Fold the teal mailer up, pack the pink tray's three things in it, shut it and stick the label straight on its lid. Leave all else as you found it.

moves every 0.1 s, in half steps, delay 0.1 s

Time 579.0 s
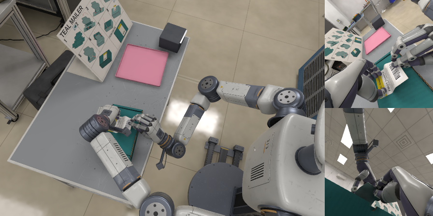C564 R486725339409506542497400508000t516539624i521550625m504551623r487550621l472549610e572730387 L467732342501600501482502402036t515479624i521428625m504427625r488427622l473425609e511689256

R498496501t500501500i500501500m500500501
R499494503t500498500i500504501m500503501r500502500l500502500
R499494503t500497500i500506501m500505500r500505500l500505500
R499494503t500491499i500514500m500511500r500513501l500511500e494492502
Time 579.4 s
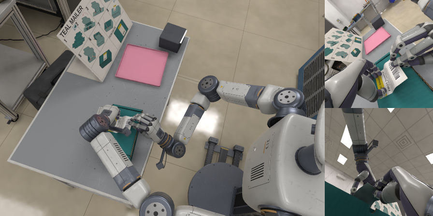C564 R486723339409506542497400508001t516536625i521551626m504554624r487552621l472551609e572729387 L467732342501600501482501402036t515479624i521428625m504427625r488427622l473425609e511689256

R498496501t499485500i500521500m500513501r500511500l500519500
R496496502t499485499i500515499m500511501r500509500l500515500
R496496502t499488499i500508499r500508500
R496496502t499493499l501504500
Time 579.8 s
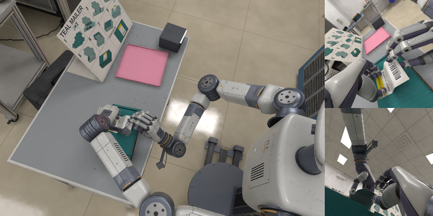C564 R486722339409506542497400508032t515521624i521569626m504567625r487565621l472569610e571728388 L467732342501600501482501402036t515479624i521428625m504427625r488427622l473425609e511689256

R502496499
R518496492t499499500
R537496484t500502500
R554496479t500504501i500499500
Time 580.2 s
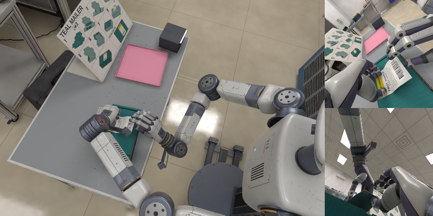C564 R489721338409506542497400508036t514518623i521569625m504568625r487568621l473571610e573729388 L467732342501600501482501402036t515479624i521428625m504427625r488427622l473425609e511689256

R565490483t500507501e530528505
R571478503t500506501e544524522
R573466523e559522536
R564462534e554508540
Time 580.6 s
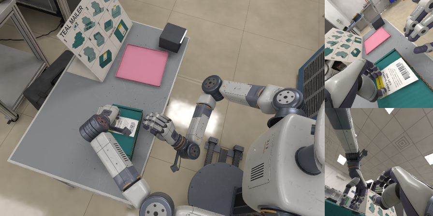C564 R503717337409506542497400508029t515524624i521568625m504568625r487569621l473571610e581733392 L467732342501600501482502402036t515479624i521428625m504427625r488427622l473425609e511689256

R551470528
R527482517
L497516499
hold
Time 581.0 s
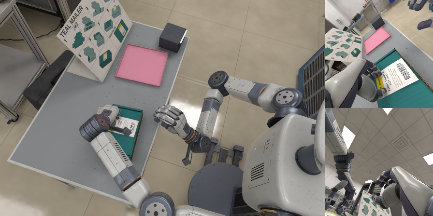C564 R511712341409506542497400508028t515525624i521568625m504568625r487569621l473571610e586733397 L467732342501600501482502402036t515479624i521428625m504427625r488427622l473425609e511689256

Lt500500501
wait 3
R494504502
Lt500501500
hold
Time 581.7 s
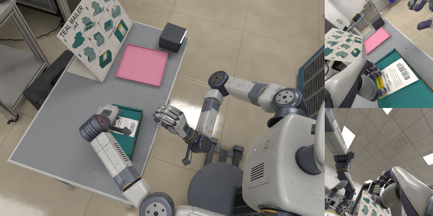C564 R510713341409506542497400508028t515525624i521568625m504568625r487569621l473571610e586733397 L467732342501600501482501402036t515478625i521428625m504427625r488427622l473425609e511689256

hold
hold
L497500499
L502484499
L514478498
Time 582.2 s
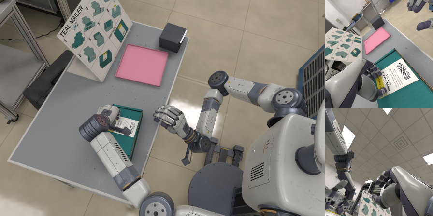C564 R510713341409506542497400508028t515525624i521568625m504568625r487569621l473571610e586733397 L467731342501600501482501402036t515479625i521428625m504427625r488427622l473425609e510689256

L533480495
L546488491
L546498491
L530516494
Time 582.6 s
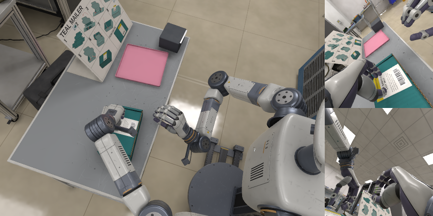C564 R510713341409506542497400508028t515525624i521568625m504568625r487569621l473571610e586733397 L474728341501600502482502402036t515479625i521428625m504427625r488427622l473425609e509690248

L512528497
L502528499e500508496
L501516502
L500492500
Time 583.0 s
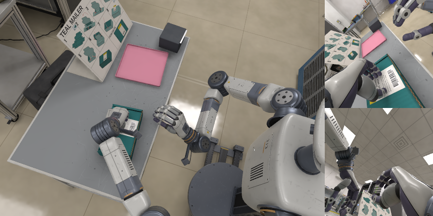C564 R510713341409506542497400508028t515525624i521568625m504568625r487569621l473571610e586733397 L476732340501600502482502402037t515479625i521428625m504427625r488427622l473425609e509692246

L504474498
L516470497
L534478494
L544490492
